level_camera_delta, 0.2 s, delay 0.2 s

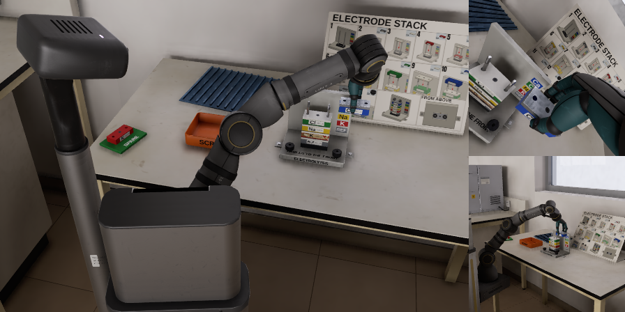R 290 674 1092, 0 100 0, 26 0 97, 29, tips 13 17 105, 18 59 106, 3 59 105. Base. Camera 843, 0 61 80, 100 1 0

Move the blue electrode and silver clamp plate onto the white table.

R554585475500500500485t501518496i499488497m500493498 B500500500
